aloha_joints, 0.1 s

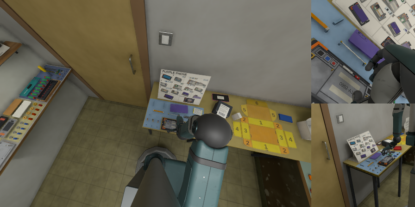R joints -87 59 120 -37 0, 68 465 41, 0 0 -100, 5 100 0, 31, tips 16 15 107, 16 79 108, 7 43 74. Torso joints 802. Base. Head 100 66. Camera -74 232 908, -7 40 -91, 98 18 0
[-1.517, 1.038, 2.096, -0.639, -0.001, 0.32, 0.016, 0.015, 0.107, 0.016, 0.079, 0.108, 0.007, 0.043, 0.074, 0.802, 0.000, 0.000, 0.000, 1.752, 1.151]

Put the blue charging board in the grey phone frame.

[-1.512, 1.039, 2.095, -0.639, -0.003, 0.32, 0.016, 0.015, 0.107, 0.016, 0.079, 0.108, 0.007, 0.043, 0.074, 0.802, 0.029, 0.000, 0.000, 1.749, 1.150]
